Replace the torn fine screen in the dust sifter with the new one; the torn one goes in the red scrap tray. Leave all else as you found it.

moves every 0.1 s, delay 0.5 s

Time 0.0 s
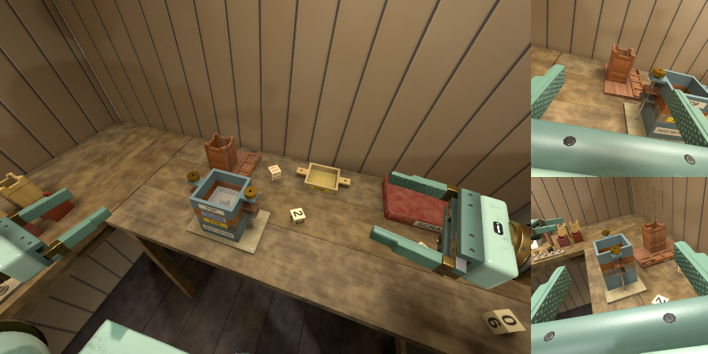C545 R545558298418507556556495583110e600604215 L417574311543507590590494457110e417594198

hold
R500498500e503496499 L500498499
R500493499e508488496 L500493499e499494499
R500486499e511479494 L499487499e492483496
R500481499e511472494 L499482500e485472492
R500477499e511469495 L499477500501500500500e483468491
R499473499501500500500e512468498 L500473500e483469493
R500475500e509471499 L500475500e487474496
R500479500e506474498 L500478500e491477497
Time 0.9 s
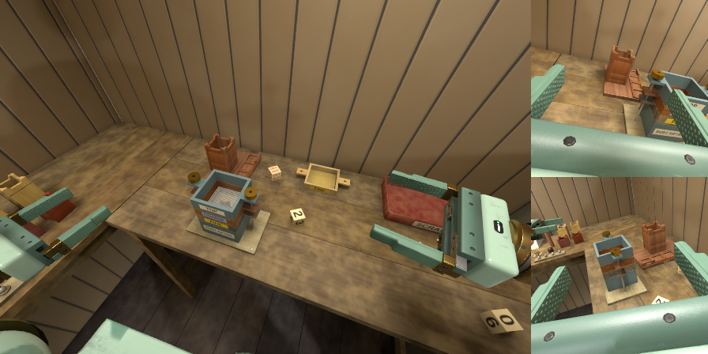C545 R545558298418507556556495583110e602604215 L417574312543507590590494457110e417595199

R500481500e503476497 L500481499e494479498
R500480500e503476497 L500481499e495480498
R500480500e504475497 L500480500e494479499
R500481500e503475497 L501480500e495480499
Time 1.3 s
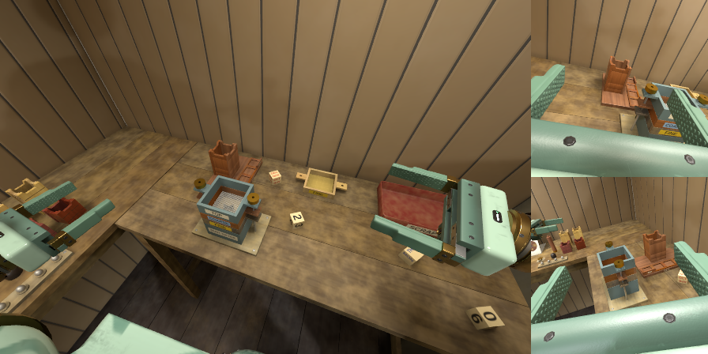C545 R546556301417506556556495583110e608600217 L418572315543506590590495457110e411591199

R501481500e503475497 L501480500e496481499
R501480500e503475497 L500480500e496481500
R500479500e504474498 L500479500e496480500
R500479500e504474498 L500479500e496480500
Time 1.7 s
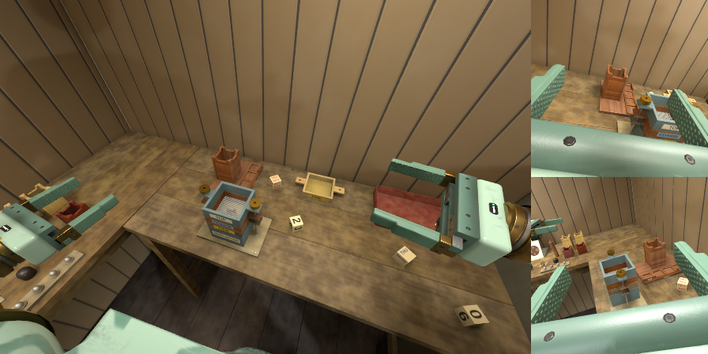C545 R547556303417506556556495583110e611597218 L419572317543506590590495457110e408590200

R500481500e504475498 L500481500e497481500
R500482500e504475498 L500481500499500500500e497481500
R500482500499500500500e504475497 L500482500e497481500
R500484500e503475496 L500484500e499481499
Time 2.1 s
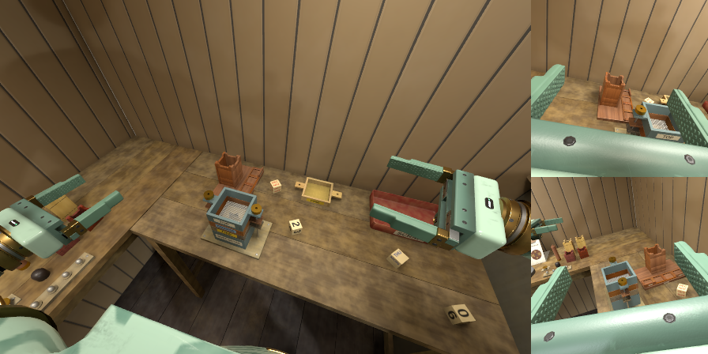C545 R547556306417506556556495583110e613596219 L419573319543506590590495457110e407590202

R500489500e503479495 L500490500e501485499
Re504488496 L500496500
hold
hold
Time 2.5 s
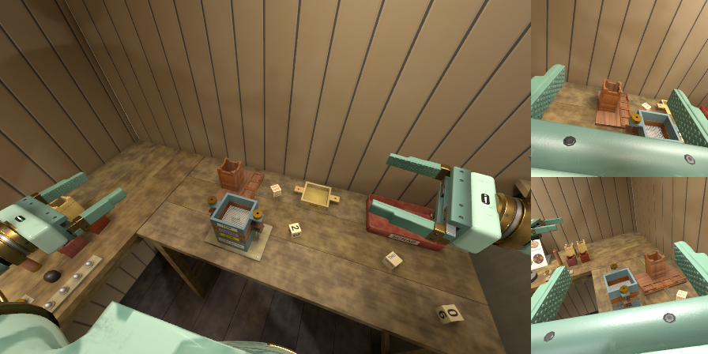C545 R548557308417506556556495583110e616593220 L420573321543507590590494457110e406591204

hold
R500499500
hold
B499505499
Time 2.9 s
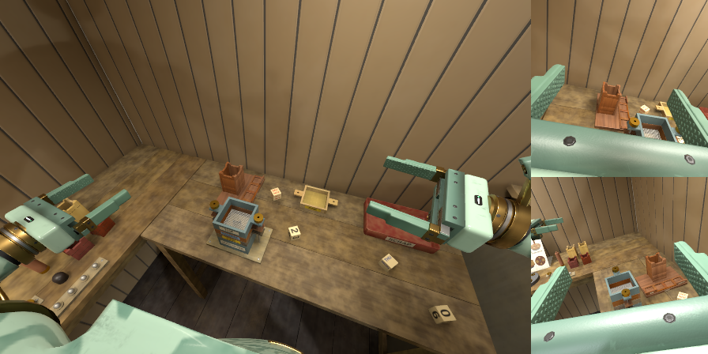C545 R548559309417507556556495583110e617590219 L420575322543507590590494457110e406590204

B498513497
B498522495
B497530493
B496537491
B495541490
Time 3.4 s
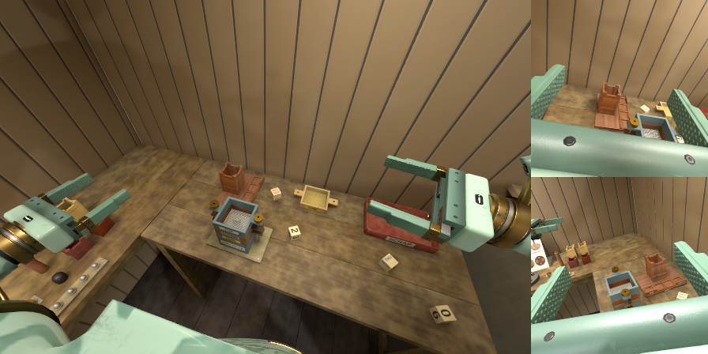C545 R548558309417507556556495583110e618590219 L420575322543507590590494457110e406590204

B495542490
B495541490
B496538491
B497533492
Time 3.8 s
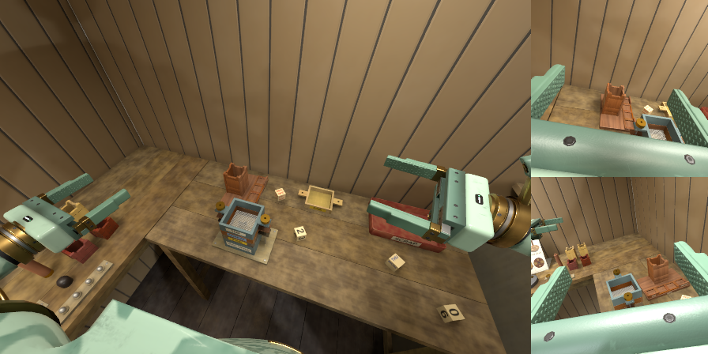C545 R548558309417507556556495583110e617590219 L420575322543507590590494457110e406590204

B497527494
B498518496
B499509498
hold
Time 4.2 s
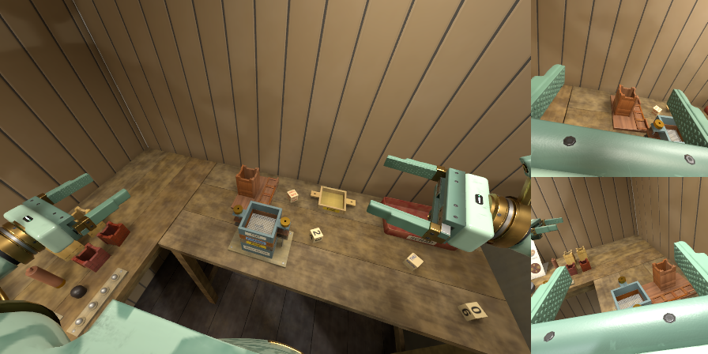C545 R548558309417507556556495583110e618590219 L420575322543507590590494457110e406590204

hold
hold
hold
R497502501495500501500 L499508505498500502500
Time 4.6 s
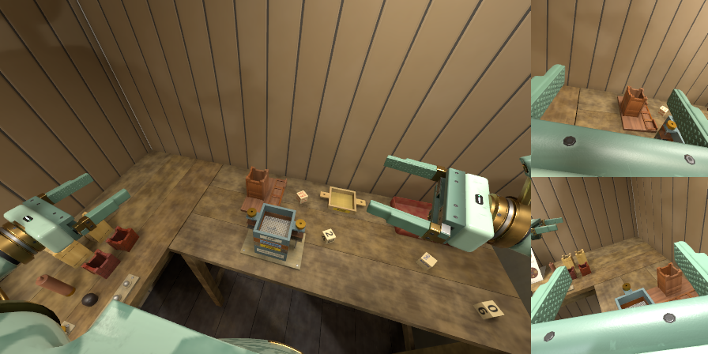C545 R548558309417507556556495583110e618590219 L420575322543507590590494457110e407590204

R497506503489501502496 L501516510495500504494
R497511505483502502500 L504527517491500506500
R494514506477503503496 L505536523487500508495
R492517507472505504500 L506542527485501509500
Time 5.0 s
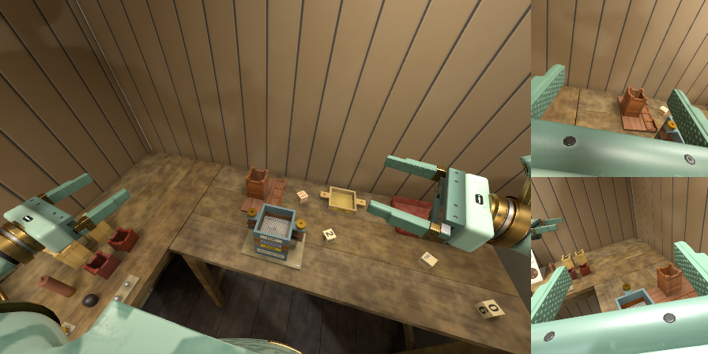C545 R548558309417507556556495583110e617590219 L420575322543507590590494457110e406590204

R492518508469507504497 L508545530484501510495e476505540
R493519508469509504500 L513544530483501511500
R493519508469510504496 L517541530483500511495
R493518507470511503500 L522537528483500511500
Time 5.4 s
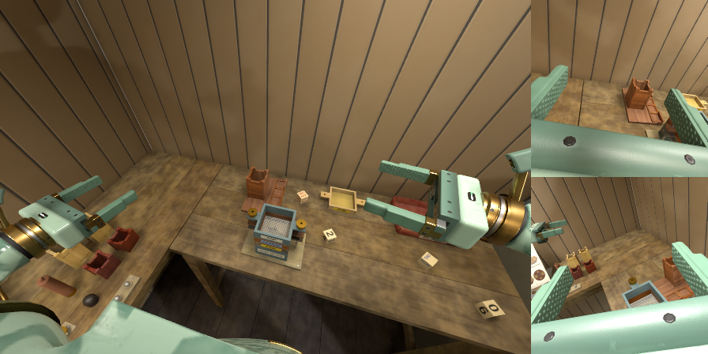C545 R547561310418513556557509582106e619588221 L421581327543516589590496457104e400589208

R493518507471513503497 L527533527483501511495
R493518507471514503500 L532528524483502511500
R494518507471515502496 L537523521483502510495
R494517506474516502500 L540516516484502509500e497484572
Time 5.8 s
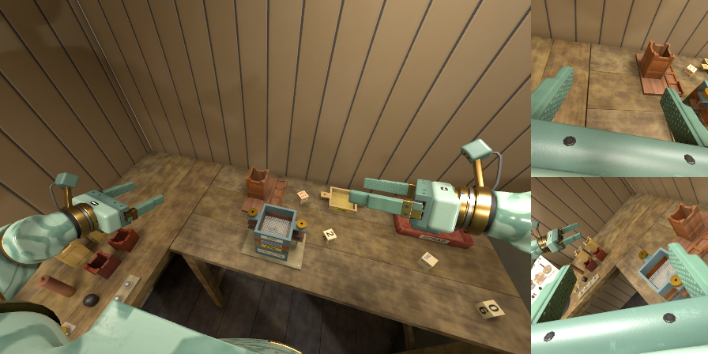C545 R544569313422532553562546563099e620585229 L426601339540542581590499456094e390590225

R494516506476516501497 L540511511485502508496e496469574
R494516505477517501500 L539507505485501508500e504468571
R494516505477518500500 L539504501484501508500e518477564
R494516506477519500496 L542500496484502508495e530486557
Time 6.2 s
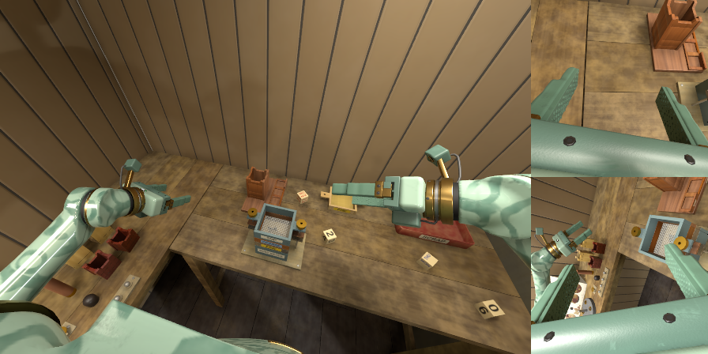C545 R541577317429551548567570525092e618584239 L438616350533566567589503454084e386592251

R494516506477521500500 L546496491483503508500e538489552
R494517506478522499497 L546492486483503508495e541484549
R494517506478523498500 L545488482482504508500e541476547
R494517506479525497496e490485523 L540487480483503508497e540473541
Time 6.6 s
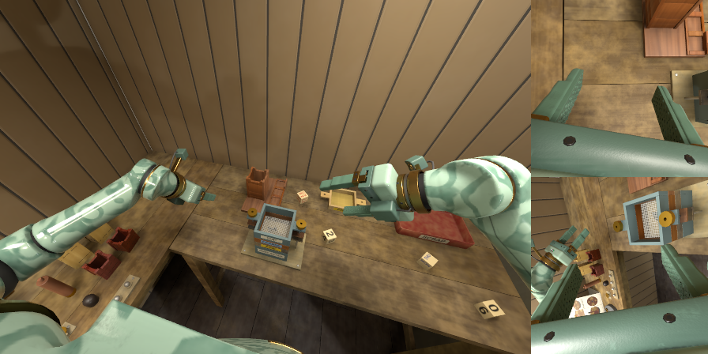C545 R538585319439567542566573480085e614583249 L455622355524583550587504451075e387583282

R494517506481525496500e495477524 L535487481485503507500e537474532
R495516506482526496497e492478523 L528488483487502505500e531477523
R494516505483527495500e488480522 L520491487491501503500e522483516
R494515505484527494496e487478523 L511494492495501502500e513488509
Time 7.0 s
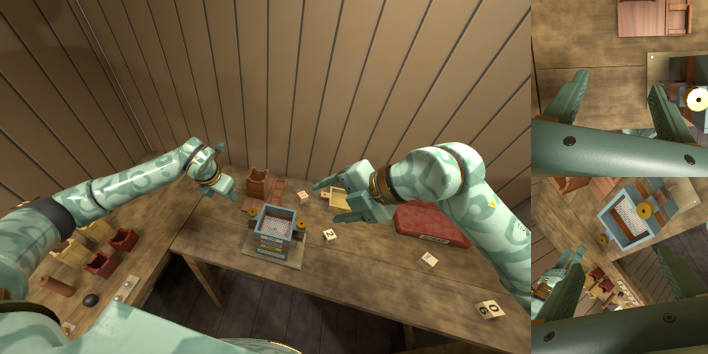C545 R535592322451580534553558438078e608582258 L474621352513595527585504447065e402576305

R494515506485527494500e484480522
R494515506487528493497e481481521
R494516506488529492500e477484520 L500500500
R494515505489528491497e476487517
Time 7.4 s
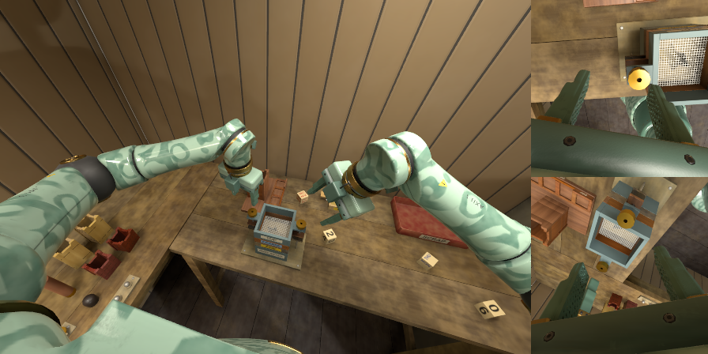C545 R533600325466591523525533409071e603574268 L488616344502600505582501443062e418565319

R495513505491525492500e476489515
R496510504494520493500
R498507502496514495500
R499504501498508497500
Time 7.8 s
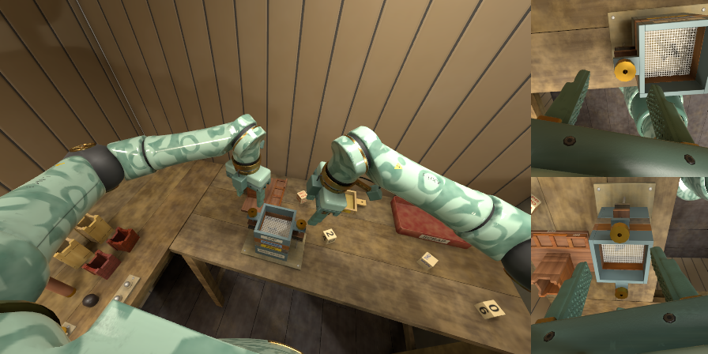C545 R530608328482598512487510401064e597566278 L491615342500600500582500442062e421562321

hold
hold
R499499499500500500500
hold
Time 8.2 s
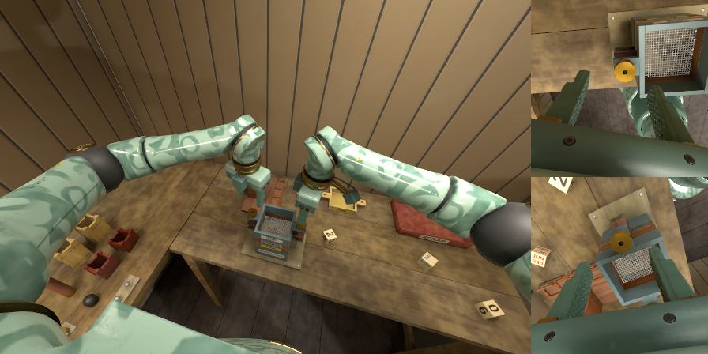C545 R528614331497600502452500412061e587561285 L491615342500600500582500442062e422562321

hold
hold
R500505499501504500494 L501505498499504500493
R499512499501508500487 L501512496499508500486
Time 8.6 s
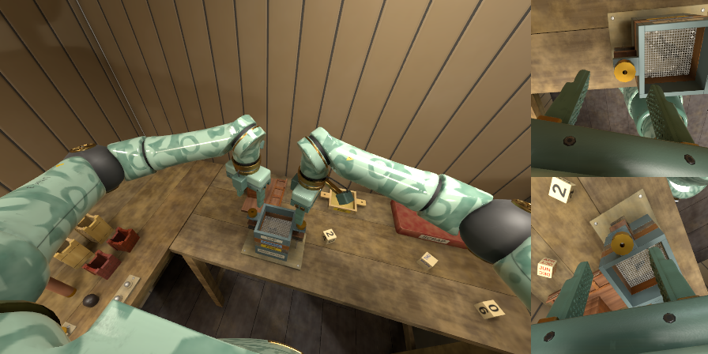C545 R528615331500600500445500416061e584561286 L491615342500600500582500442062e421562321

R499520498500511500500 L501521495499511500500
R499524498500512500500 L501526495499512500500
R499523498500509501500 L501525496500510500500
R499519499500505501500 L501521497500506500500
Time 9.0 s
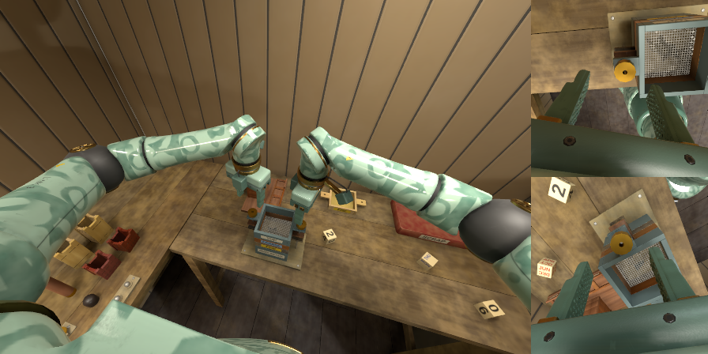C545 R528615331500600500445500417061e584561286 L491615342500600500581500442062e421562321

R500514499 L501515499
R500510499500500500497 L500510500
R500505499500500500497 L500505500
hold
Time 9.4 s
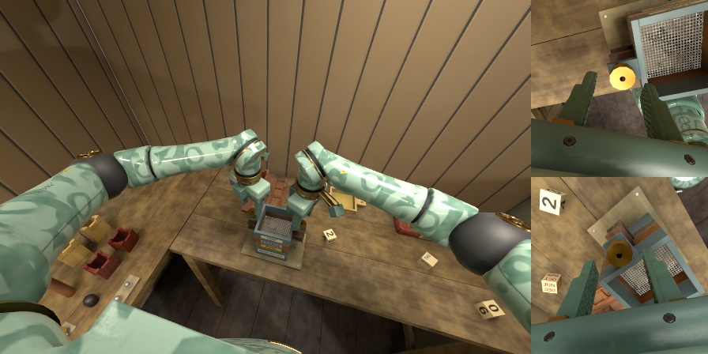C545 R527624330500600500432500427048e583567284 L492625340500600498571499430048e422566320

hold
hold
R500500500
hold
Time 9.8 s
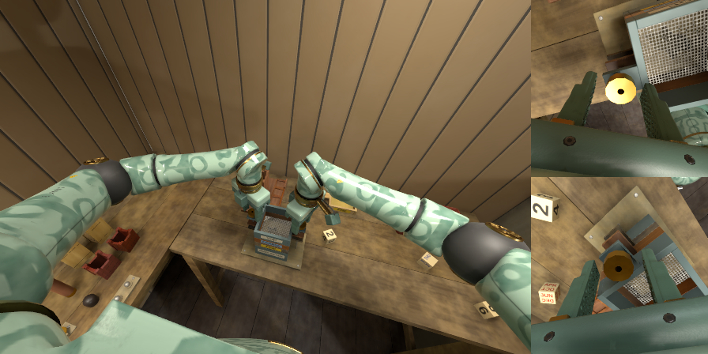C545 R527630330499600500430499429045e582571282 L492631340500600498569499427048e423569319

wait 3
R500499499500500499472 L500499499501501500469
R500498500500495499500 L500500499501497501500
R500498500501475500500 L500500500501475501500e501501500
R500499500500453500500 L500500500500453500500e500499501
R500500499500443500500 L500500500500443500500e499500500
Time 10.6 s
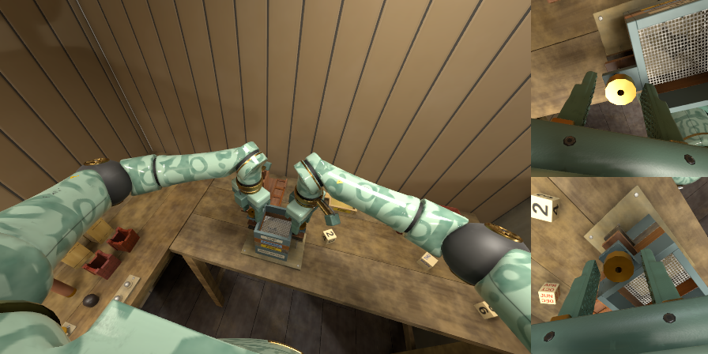C545 R527630330499600500430499429045e582572282 L492631340500600498569499427048e423569319

R500500500500441500500 L499500501501440500500e499501499
R500499500500440500500 L499500501501439500500e499501499
R500499500500440500500 L499500501501440500500e499500500
R499499500501440500500 L498500501501440500500e498499500
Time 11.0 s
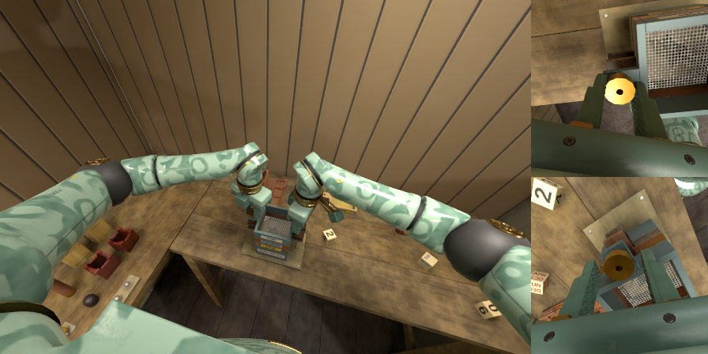C545 R527629330500600500451500413045e582570283 L492631340499600499584500446027e423569319

R499499500501440500500 L498500501501440500500e499500500
R499499500501440500500 L498500500501440501500e499501499
R499499501501440500500 L498500500501440501500e500500500
R499499501501440500500 L497500500501440500500
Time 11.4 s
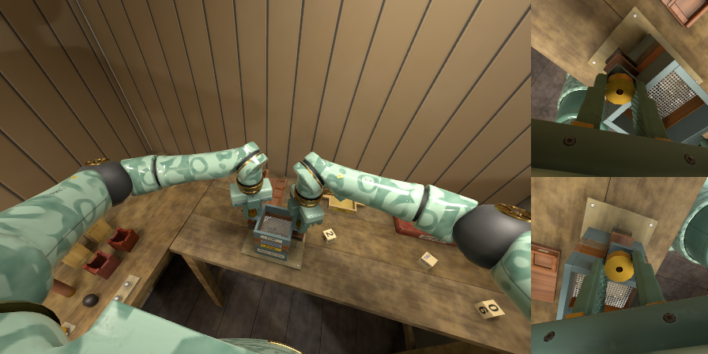C545 R527630330499600500537500407027e583564285 L492631340500600499595501532027e423569319

R499499501501448500513 L497500500501448500513
R499499501501490500500 L497500499500489501500
R499499500500535500500 L498500499500535500500
R500500499500556500500 L500499500500556500500
